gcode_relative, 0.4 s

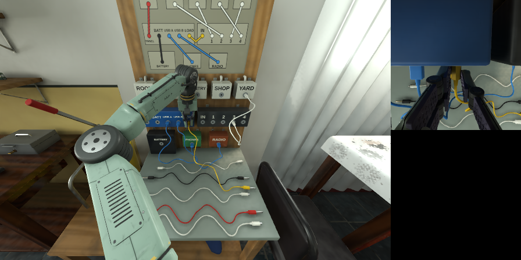R 835 34 248, 24 0 -97, 0 -100 0, 14. Base. Head 0 33. Camera 244 0 579, 84 0 -54, 0 -100 0

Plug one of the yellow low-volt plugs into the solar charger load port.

G91 G1 X-5.3 Y0.0 Z-0.9 A0.0 B0.0 C0.0 S24.6
